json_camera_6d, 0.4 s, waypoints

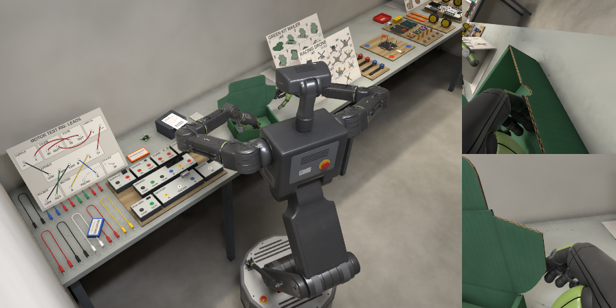R 234 -271 2085, -67 64 38, -36 -73 59, 70, tips 15 4 125, 21 89 126, 4 89 126, -13 90 121, -28 91 109. L 91 -112 2049, -3 53 85, -94 28 -22, 58, tips 13 -11 124, 20 -82 125, 4 -84 125, -13 -86 122, -26 -84 110. Base. Camera 2212, -3 -72 -69
{"right": {"position": [0.234, -0.271, 2.085], "rotation": [-0.649, -0.259, -0.715, -0.358, -0.725, 0.588], "gripper": 0.070, "thumb": [0.015, 0.004, 0.125], "index": [0.021, 0.089, 0.126], "middle": [0.004, 0.089, 0.126], "ring": [-0.013, 0.090, 0.121], "little": [-0.028, 0.091, 0.109]}, "left": {"position": [0.091, -0.112, 2.049], "rotation": [0.353, 0.799, -0.488, -0.935, 0.282, -0.215], "gripper": 0.058, "thumb": [0.013, -0.011, 0.124], "index": [0.020, -0.082, 0.125], "middle": [0.004, -0.084, 0.125], "ring": [-0.013, -0.086, 0.122], "little": [-0.026, -0.084, 0.110]}, "base": [0.000, 0.000, 0.000]}

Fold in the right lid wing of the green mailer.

{"right": {"position": [0.236, -0.259, 2.071], "rotation": [-0.650, -0.259, -0.715, -0.359, -0.724, 0.589], "gripper": 0.070, "thumb": [0.015, 0.004, 0.124], "index": [0.021, 0.089, 0.126], "middle": [0.004, 0.089, 0.126], "ring": [-0.013, 0.090, 0.121], "little": [-0.028, 0.092, 0.108]}, "left": {"position": [0.089, -0.102, 2.056], "rotation": [0.351, 0.794, -0.496, -0.935, 0.271, -0.228], "gripper": 0.059, "thumb": [0.015, -0.010, 0.124], "index": [0.021, -0.084, 0.125], "middle": [0.004, -0.085, 0.125], "ring": [-0.013, -0.086, 0.122], "little": [-0.027, -0.088, 0.109]}, "base": [0.000, 0.000, 0.000]}
